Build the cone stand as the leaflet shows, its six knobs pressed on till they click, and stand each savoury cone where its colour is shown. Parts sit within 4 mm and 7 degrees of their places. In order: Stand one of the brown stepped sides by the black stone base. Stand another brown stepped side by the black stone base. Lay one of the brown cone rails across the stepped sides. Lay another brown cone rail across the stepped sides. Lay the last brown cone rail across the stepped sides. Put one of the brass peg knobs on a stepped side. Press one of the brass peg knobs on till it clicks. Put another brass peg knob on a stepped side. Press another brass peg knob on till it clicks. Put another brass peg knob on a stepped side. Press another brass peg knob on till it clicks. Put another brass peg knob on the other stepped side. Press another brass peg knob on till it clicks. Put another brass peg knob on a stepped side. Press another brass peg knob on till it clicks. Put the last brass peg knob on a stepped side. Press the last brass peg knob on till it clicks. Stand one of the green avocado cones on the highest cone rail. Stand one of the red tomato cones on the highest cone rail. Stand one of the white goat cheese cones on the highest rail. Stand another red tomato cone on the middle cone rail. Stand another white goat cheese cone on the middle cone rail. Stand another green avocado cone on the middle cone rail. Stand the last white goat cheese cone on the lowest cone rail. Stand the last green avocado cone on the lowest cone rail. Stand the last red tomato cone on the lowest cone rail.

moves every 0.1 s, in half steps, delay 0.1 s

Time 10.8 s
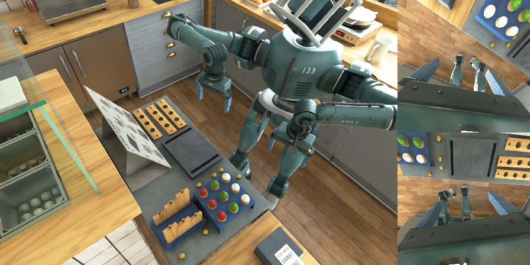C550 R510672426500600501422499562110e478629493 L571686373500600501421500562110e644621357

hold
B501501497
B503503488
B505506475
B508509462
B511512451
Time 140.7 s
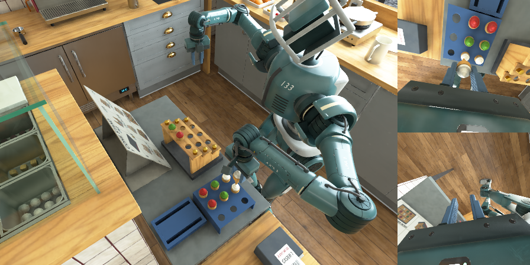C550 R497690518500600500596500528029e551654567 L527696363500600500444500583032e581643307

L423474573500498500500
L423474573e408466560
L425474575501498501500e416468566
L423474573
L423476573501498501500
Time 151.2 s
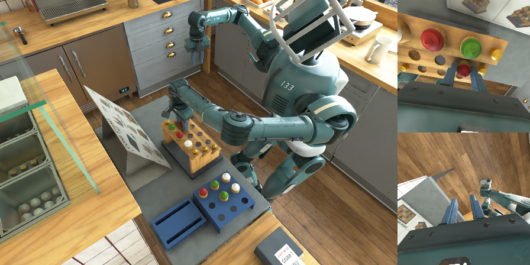C550 R497690518500600500596500528029e551654567 L479710432500600501441500581032e523645372

hold
L500502500500500500510
hold
hold
hold
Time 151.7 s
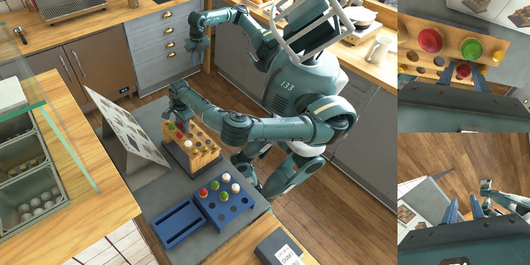C550 R497690518500600500596500528029e551654567 L479711432500600501441500581042e523645372

L500486500e500486506
L500464500
L500442497
L504430493
L515440481
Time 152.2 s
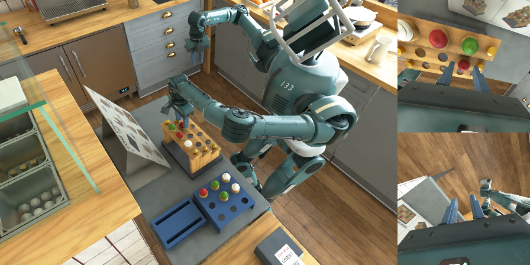C550 R497690518500600500596500528029e551654567 L479702432500600501441500581042e524641372

L529466461
L542492443e520480431
L551510429e527484419
L559518422499502499500
L561522419
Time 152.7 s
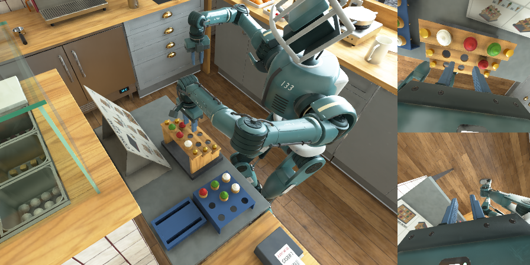C550 R497690518500600500596500528029e551654567 L490697418500600501442500581042e529634357

L560520418500502500500
L561520417500502500500
L563522418
L563522418499502499500e561506425
L561522417e568510427
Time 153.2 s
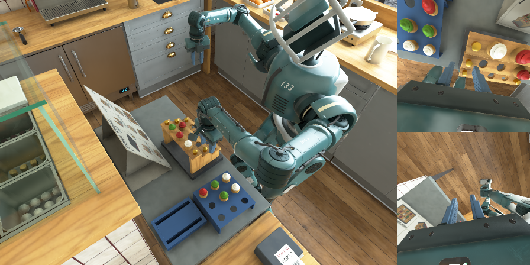C550 R497690518500600500596500528029e551654567 L506703396500600501443499582042e542636333

L560522418e574512433
L561522419499502499500
L561520419
L557520424
L550518433
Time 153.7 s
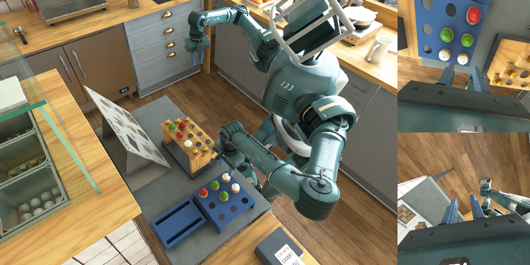C550 R497690518500600500596500528029e551654567 L523709374500600500444500583042e563640314

L537520451499502499500
L520528472
L507526487
L503512494
L501502499
